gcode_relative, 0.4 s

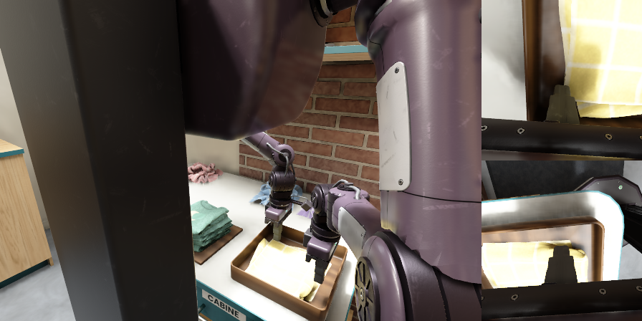R 272 -114 78, 0 0 -100, -100 1 0, 0. L 429 68 24, 0 1 -100, -100 0 0, 0. Base. Camera -229 -209 530, 79 52 -32, 55 -83 1

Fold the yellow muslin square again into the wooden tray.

T1 G91 G1 X-4.8 Y-0.7 Z-11.8 A0.0 B0.0 C0.0 S0.2
T2 G91 G1 X0.1 Y0.3 Z-6.0 A0.0 B0.0 C0.0 S0.3
